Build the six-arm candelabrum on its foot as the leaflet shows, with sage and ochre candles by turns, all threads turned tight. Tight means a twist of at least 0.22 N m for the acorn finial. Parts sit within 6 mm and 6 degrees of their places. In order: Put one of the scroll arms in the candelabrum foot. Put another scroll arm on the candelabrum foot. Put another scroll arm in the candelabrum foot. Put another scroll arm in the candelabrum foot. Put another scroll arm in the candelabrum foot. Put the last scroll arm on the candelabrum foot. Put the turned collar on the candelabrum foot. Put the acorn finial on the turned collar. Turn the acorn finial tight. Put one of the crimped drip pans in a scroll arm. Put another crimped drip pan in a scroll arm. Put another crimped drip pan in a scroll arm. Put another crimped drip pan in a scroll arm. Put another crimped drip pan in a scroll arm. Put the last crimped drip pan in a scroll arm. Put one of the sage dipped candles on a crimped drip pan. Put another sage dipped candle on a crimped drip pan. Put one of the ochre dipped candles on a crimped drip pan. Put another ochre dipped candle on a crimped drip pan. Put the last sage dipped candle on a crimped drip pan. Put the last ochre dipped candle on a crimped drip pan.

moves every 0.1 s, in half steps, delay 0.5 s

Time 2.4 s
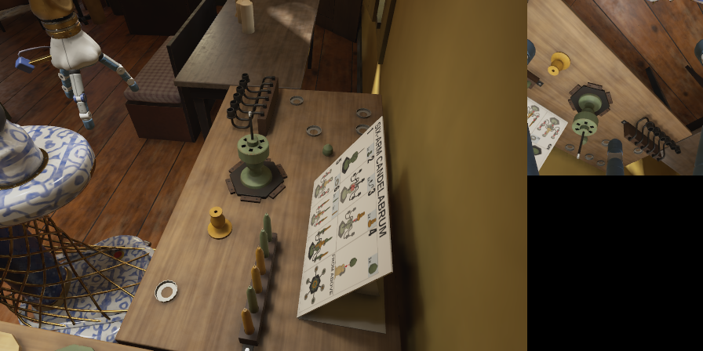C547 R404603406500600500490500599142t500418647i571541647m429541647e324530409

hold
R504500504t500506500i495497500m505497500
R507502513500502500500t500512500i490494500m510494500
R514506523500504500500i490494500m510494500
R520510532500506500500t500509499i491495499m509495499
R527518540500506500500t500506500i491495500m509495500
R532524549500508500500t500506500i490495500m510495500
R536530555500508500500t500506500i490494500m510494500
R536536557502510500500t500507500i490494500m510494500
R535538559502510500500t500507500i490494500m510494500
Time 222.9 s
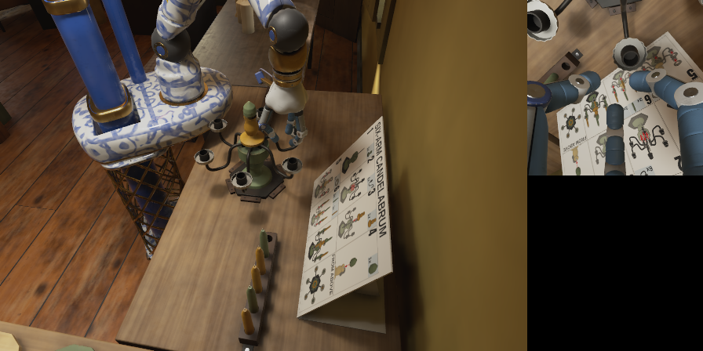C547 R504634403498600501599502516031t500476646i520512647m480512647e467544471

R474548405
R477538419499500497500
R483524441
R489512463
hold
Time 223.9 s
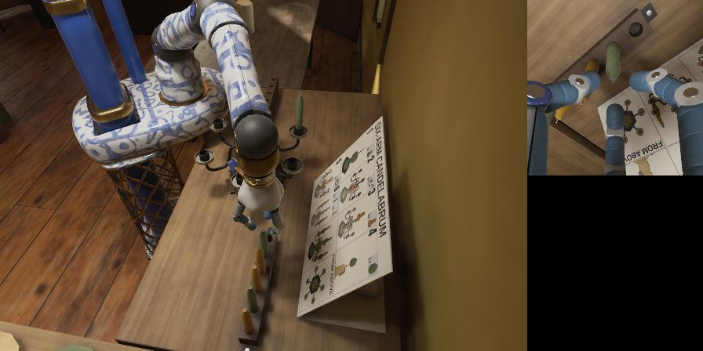C547 R490656360499600501599500517031t500476646i520512647m480512647e470573435

R494526504
R497540503
R499546502
R500550500
R499550502
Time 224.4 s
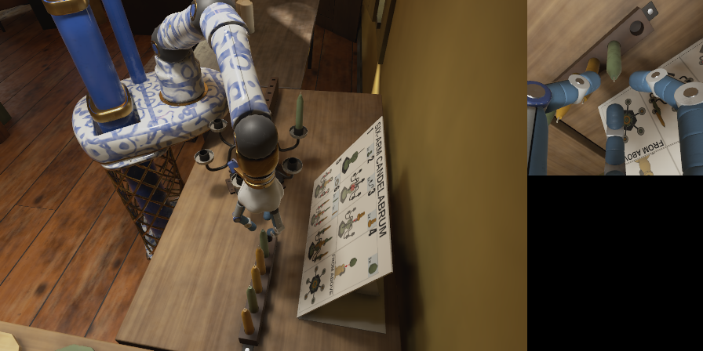C547 R491656360500600500599500517031t500476646i520512647m480512647e470573435

R499542502
R500534500
R500518500
R500506500
hold
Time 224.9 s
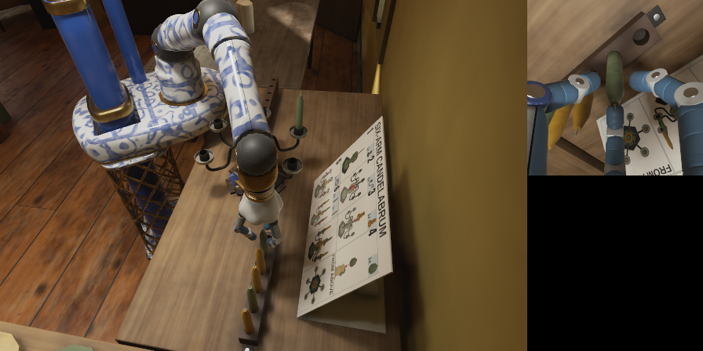C547 R490667360500600501599500517031t500476646i520512647m480512647e471576434

hold
Rt500505500i495497500m505497500
Rt500511500i491495500m509495500
Rt500502499i496498498m504498498
Rt500506498i490494496m509495496
Rt500503500i497498500m503498500
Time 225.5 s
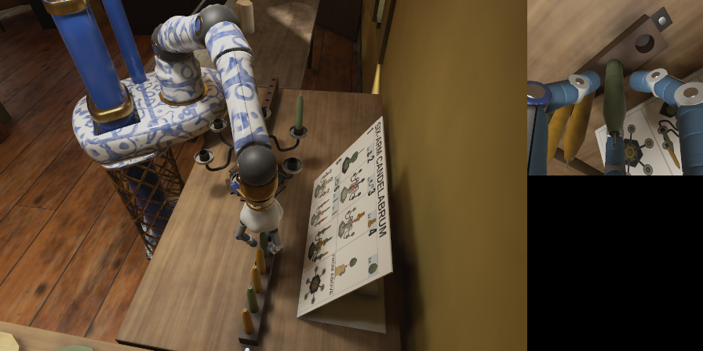C547 R490673360500600500599500517031t500476646i520512647m480512647e471579432

Rt500503499i497498499m503498499
Rt500507497i492495496m508495496
Rt500511494i485491491m515492491
R500490500i485492491
R500472500t500511495
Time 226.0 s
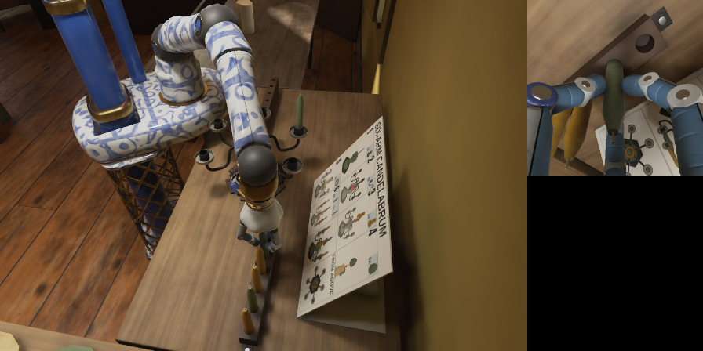C547 R490673360500600500599500517016t500483645i513507645m487508645e471579432

R500454500i487492492
R500442500
R495432513
R489418532
R483410553e491422559
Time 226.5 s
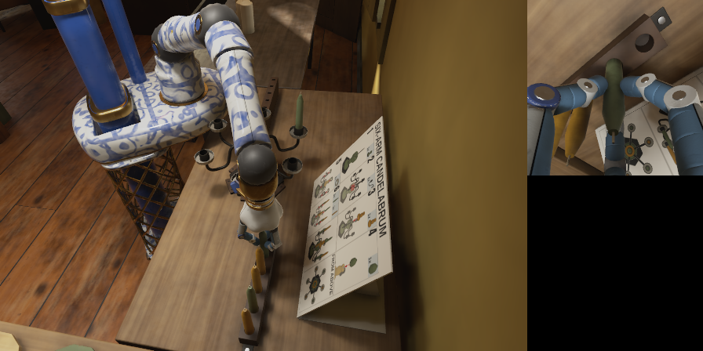C547 R490672360500600500599500517013t500484646i512507645m488507645e471579432

R476408570
R473412582
R470416589
R470424589
R471438587
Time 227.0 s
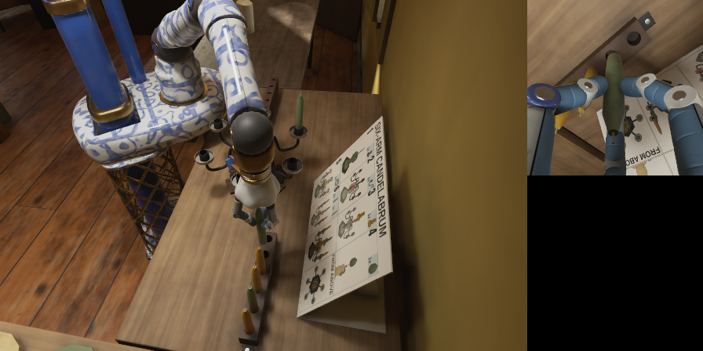C547 R488654365500600500599500517013t500484646i512507645m488507645e469569438

R476462570
R483490547
R490506524
R495508511
hold
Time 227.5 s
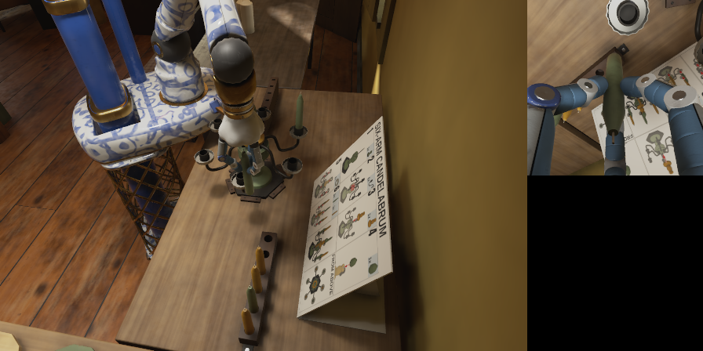C547 R481633386501600499599499516013t500484646i512507645m488507645e462546459

hold
hold
R493506506504500502500
R487512510506500502500
R491512507
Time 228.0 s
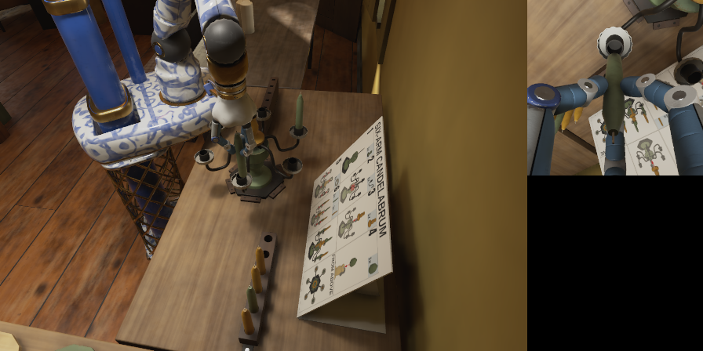C547 R478631396500600500599500516013t500484646i512507645m488507645e456540468

R497510503
R499512502
R500512500
R500508500
hold
hold
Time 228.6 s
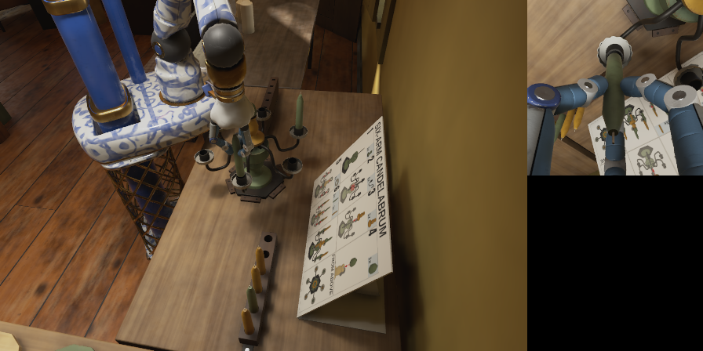C547 R477633397499600503599500516013t500484646i512507645m488507645e456540467

hold
R500510500
R500520500
R500524500
R502520501
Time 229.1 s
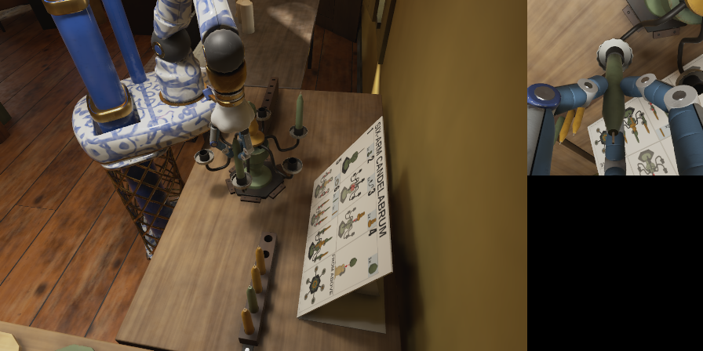C547 R477636397499600503599500516013t500484646i512507645m488507645e457540466

R502512501
hold
R499502502
hold
Rt500508496i490494494m510494494
Rt500503499i496498498m504498498
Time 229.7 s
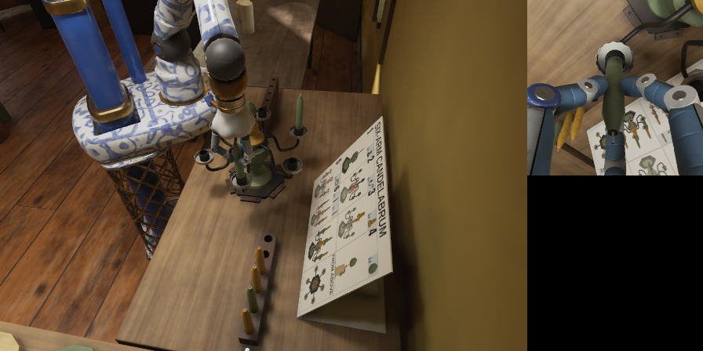C547 R477640397499600503599500516013t500484646i512507645m488507645e458542465

Rt500499500i501500500m499500500
Rt500499500i501501500m499501500
Rt500498500i502501500m499501500
Rt500498500i502501500m498501500
Rt500495500i506503500m495503500
Rt500494501i506503501m495503501
Rt500496501m495503501
Ri503502501
hold
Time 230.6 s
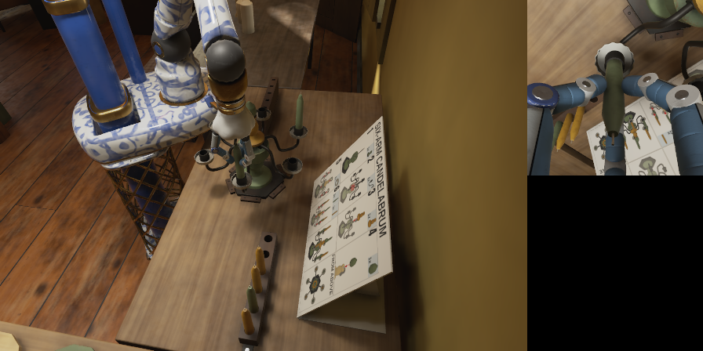C547 R477641397499600503599500516017t500482646i513508646m486508645e458542465

hold
hold
hold
R500496500
R500480500
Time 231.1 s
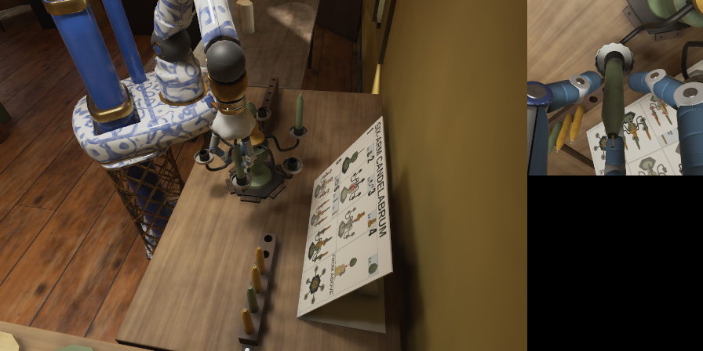C547 R477641397499600503599500516031t500477647i520512647m480512646e458542465

R500462500
R500440500
R504428502
R519430508
R538446518500500500500
R569478532
R592508544498500499500
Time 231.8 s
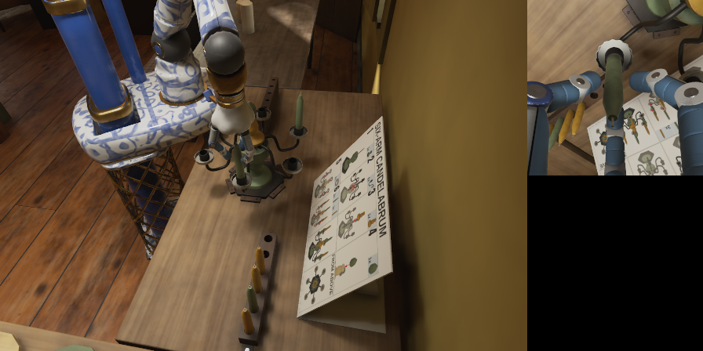C547 R477635397499600503599500516031t500477647i520512647m480512646e457541466

R605534549
R603550549498500499500
R598562546498500499500
R587564542
R569558532499500497500e546524508
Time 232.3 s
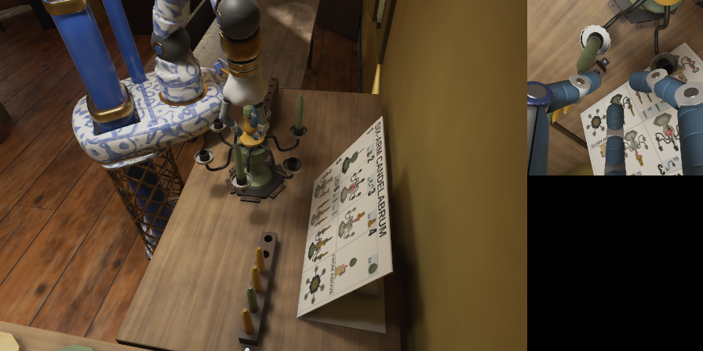C547 R485622401500600502599500517031t500477647i520512647m480512646e455538471

R547546523
R523524512
hold
R500500500
R498500499498500499500
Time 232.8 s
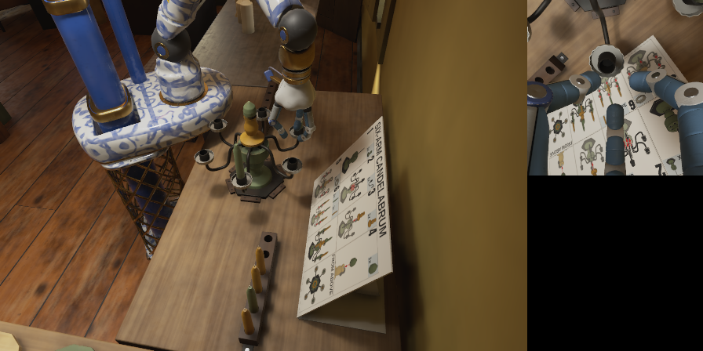C547 R512637413499600501599501516031t500477647i520512647m480512646e467543473

hold
hold
hold
B497498500
B493496500
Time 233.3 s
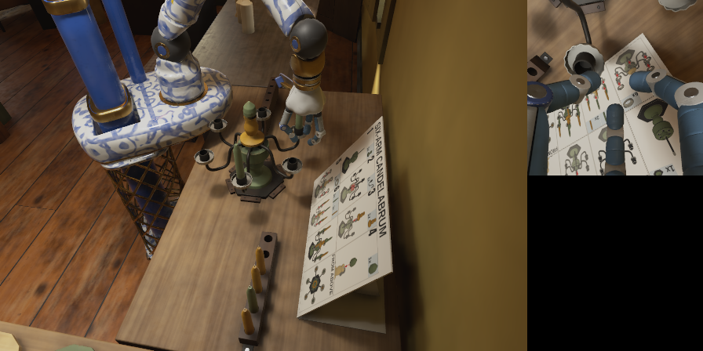C547 R517641416500600500599500516031t500477647i520512647m480512646e472546474

B487492500
B481489500
B476486500
B471483500
R500500500 B467480500
B462478500
